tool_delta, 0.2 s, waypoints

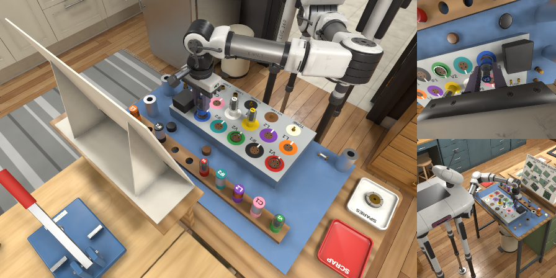R -23 597 575, 0 100 0, -75 0 66, 25. Base. Camera 1572, 0 80 59, 100 0 0

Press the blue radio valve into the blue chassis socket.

R500500515500500500476 B500500500
